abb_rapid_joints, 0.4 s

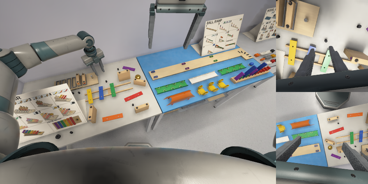R joints 112 31 -89 112 -68 95 -99, 511 -107 1268, 0 0 -100, 0 100 0, 128. L joints 74 41 -89 84 79 -79 -93, 668 297 921, 0 0 -100, 69 -72 0, 44. Torso joints 829. Base. Head 1 58. Camera 125 2 1539, 52 1 -85, 2 -100 0
T_ROB_R: MoveAbsJ [111.9,31.3,-88.6,111.5,-67.9,94.9,-98.6], vmax, fine, tool0;
T_ROB_R: g_MoveTo 128.0;
T_ROB_L: MoveAbsJ [74.1,41.5,-88.7,83.8,78.6,-79.3,-92.9], vmax, fine, tool0;
T_ROB_L: g_MoveTo 44.0;
Set_torso [828.8];
Set_base [0.0,0.0,0.0];
Set_head [1.2,58.4];

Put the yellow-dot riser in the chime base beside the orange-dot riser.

T_ROB_R: MoveAbsJ [111.9,31.3,-88.6,111.6,-68.0,94.8,-98.5], vmax, fine, tool0;
T_ROB_L: MoveAbsJ [74.1,28.8,-88.6,83.8,76.5,-81.9,-64.9], vmax, fine, tool0;
Set_base [-0.1,-0.1,0.0];
